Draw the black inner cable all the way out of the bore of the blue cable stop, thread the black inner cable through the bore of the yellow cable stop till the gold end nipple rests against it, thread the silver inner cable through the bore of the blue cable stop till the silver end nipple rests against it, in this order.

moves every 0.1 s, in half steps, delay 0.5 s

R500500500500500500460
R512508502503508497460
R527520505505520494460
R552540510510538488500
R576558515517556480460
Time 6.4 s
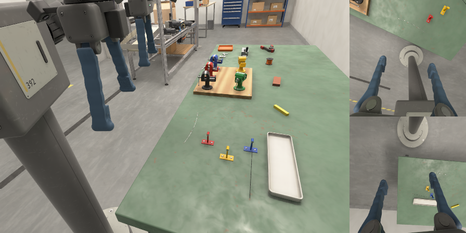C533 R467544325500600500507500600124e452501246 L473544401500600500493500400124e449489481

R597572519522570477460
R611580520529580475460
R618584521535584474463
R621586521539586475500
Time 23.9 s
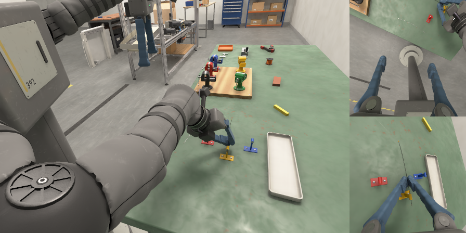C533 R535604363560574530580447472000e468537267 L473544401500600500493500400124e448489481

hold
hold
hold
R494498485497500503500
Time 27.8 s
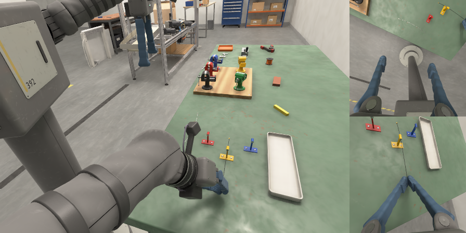C533 R520605318556576533582453468000e434531232 L473544401500600500493500400124e448489481

hold
R498500496
R498500493
R496502489
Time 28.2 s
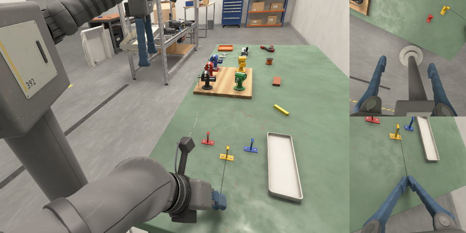C533 R518605313557574535581453466000e430530229 L473544401500600500494500400124e448489481

R496502489
hold
R500500494502500501516
hold
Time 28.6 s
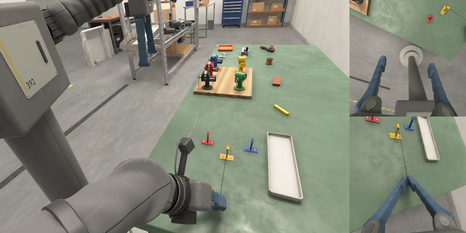C533 R518606312557574535582453466000e429530229 L473544401500600500494500400124e449489481

hold
hold
R500500500
hold
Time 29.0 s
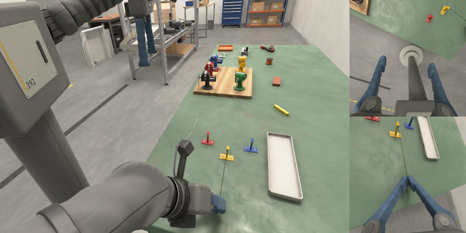C533 R517606311557574535582453466000e428530228 L473544401500600500493500400124e449489481

hold
hold
hold
R491488495 L499500517500496500500
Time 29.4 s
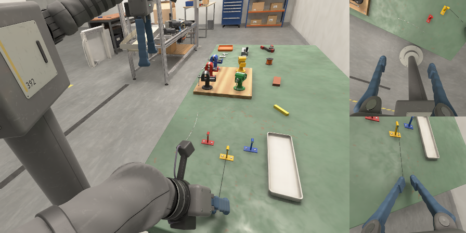C533 R517606311557574535582454466016e428530228 L473544401500600500493500400124e449489481

R482476493499502502484 L496500536500492500500
R474466512504510508500 L494500557500488500500
R474466543507518519500 L492500569500486500500
R480474583511532530500e573500538 L491500582500484500500
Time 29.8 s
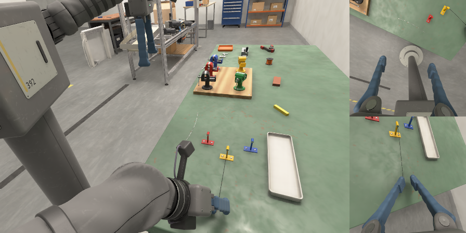C533 R517606311557574535582454466016e428530228 L473544401500600500493500400124e449489481

R489482616513544540500e615506565 L489500590500482500500
R492490640515552544500e641508593 L488500598500480500500
R496492648514556546500 L487500602500478500500
R496492651512560544500 L488500605502476501500
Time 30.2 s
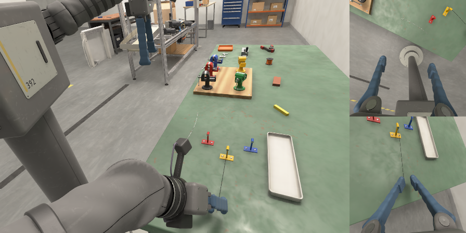C533 R514602311556575534582455464015e427529228 L472544407500600500498500400124e444490486

R496492654509562545500 L488500607502476501500
R495492655508562543500 L488500607502476501500
R495492655506564542500 L488500607500478500500
R493492654503564539500 L488500605500478500500
